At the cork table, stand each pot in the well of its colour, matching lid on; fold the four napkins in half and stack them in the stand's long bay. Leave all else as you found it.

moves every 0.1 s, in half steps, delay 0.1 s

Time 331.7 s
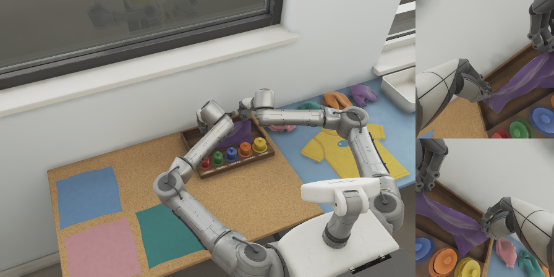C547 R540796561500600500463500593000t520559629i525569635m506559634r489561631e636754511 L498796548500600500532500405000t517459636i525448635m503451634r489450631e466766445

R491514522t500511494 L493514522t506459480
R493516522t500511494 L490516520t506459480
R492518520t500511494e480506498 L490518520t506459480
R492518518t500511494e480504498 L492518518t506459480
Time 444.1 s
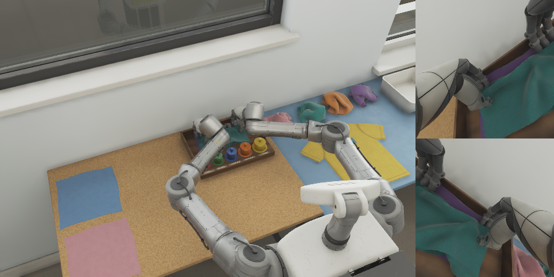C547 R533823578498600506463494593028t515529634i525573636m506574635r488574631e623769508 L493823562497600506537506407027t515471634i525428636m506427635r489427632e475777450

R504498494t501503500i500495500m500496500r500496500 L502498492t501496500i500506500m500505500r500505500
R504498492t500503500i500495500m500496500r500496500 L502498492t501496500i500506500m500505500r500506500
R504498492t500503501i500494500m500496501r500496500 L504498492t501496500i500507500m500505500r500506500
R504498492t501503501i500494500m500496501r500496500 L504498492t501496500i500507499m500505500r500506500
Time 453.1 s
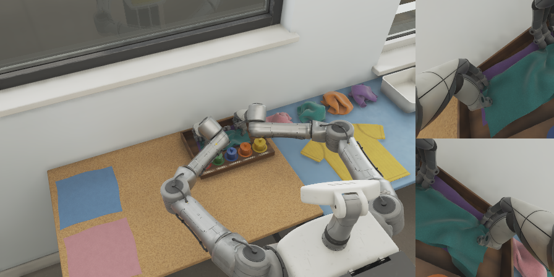C547 R536823573499600502464498593030t515527634i525574636m507574636r488574632e627769509 L493823555499600501537501407030t515473635i524426636m506427635r489426631e470777447

Rt501505500i500493499m500494500r500494500 Lt501494500i500506500m500505500r500505500
Rt501504500i500492499m500494500r500494500 Lt501495500i500506500m500505500r500505500
Rt501504500m500494500r500494500 Lt501495500i500506500m500505500r500505500
Rt501504500i499495500m500494500r500494500 Lt501495500i500506500m500505500r500505500
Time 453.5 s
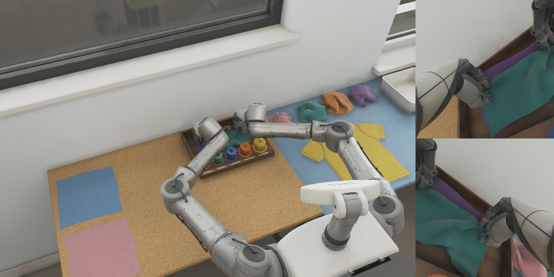C547 R536823573499600502464498593017t516533634i525565635m507567636r488567632e627769509 L493823555499600501537501407017t516466635i524433636m506433636r489432631e470777447

Rt501504500i499495500m500494500r500494500 Lt501495500i500506500m500505500r500505500
Rt501504500i500495500m500494500r500494500 Lt501495500i500506500m500505500r500505500
Rt501505500i500495500m500494500r500494500 Lt501495500i500507500m500506500r500506500
Rt501505500i500495500m500494499r500494500 Lt501495500i500507499m500506500r500506500
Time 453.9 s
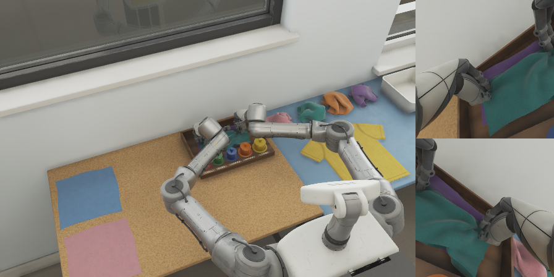C547 R536823573499600502464498593005t516538634i525559635m507559636r488560632e627769509 L493823555499600501537501407004t517460635i525440636m506439636r489439632e470777447

Rt501505500i500495499m500494499r500494500 Lt501494499i500507498m500506499r500506500
Rt501506500i500494499m500495500 Lt501493499m500506499r500506500
Rt501504499i500496499m499498499 Lt501491497i499505498m500503498
Rt502517494i497491497m499494497 Lt503478491i496512495m500506496
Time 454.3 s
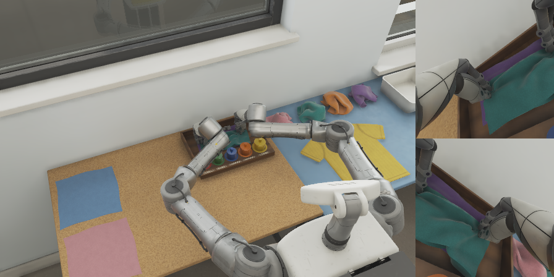C547 R536823573499600502464498593000t517540636i526555636m507555637r488553632e627769509 L493823555499600501537501407000t517458635i526445636m506444636r489446632e470777447

Rt504530487i495484493m499490494 Lt504466484i494520491m499510494
Rt505539481i494479490m499487493 Lt505462481i494522490m499511494
Rt505539481 Lt505463482
Rt505538481 Lt505464482
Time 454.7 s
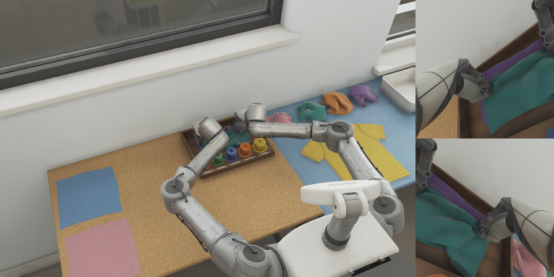C547 R536823573499600502464498593000t517541635i525551635m507555636r488552632e627769509 L493823555499600501537501407000t517456635i527445636m506446635r489448632e470777447

Rt505536481 Lt505464481
Rt505536481i496485492 Lt505464481m499510495
Rt505536482 Lt505464481
Rt505536482 Lt505464481
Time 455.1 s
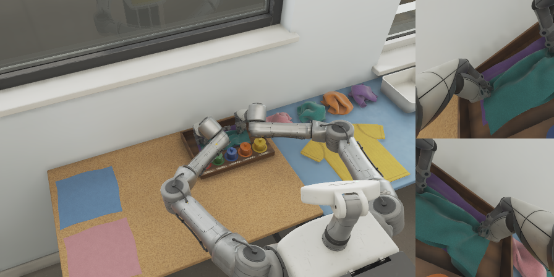C547 R536823573499600502464498593000t517543635i524549634m507554636r488552632e627769509 L493823555499600501537501407000t518455635i527445636m506446635r489448632e470777447

Rt505536481 Lt505464481
Rt505536481 Lt505464481
Rt505536482 Lt505464481
Rt505536482 Lt505464481
Rt505536482 Lt505464481
Rt505536482m498487493 Lt505464481
Rt505536482 Lt505464481
Rt505536482 Lt505464481
Rt505536482 Lt505464481
Rt505536482 Lt505464481
Rt505536482 Lt505464481
Rt505536482 Lt505464481
Rt505536482 Lt505464481
Rt505536482 Lt505464481
R502498498t505536482 L500496498t505464481
R502496498t505536482 L500494498t505464481
R500492500t505536482 L502490498t505464481
R500488498t505536482 L502488498t505464481
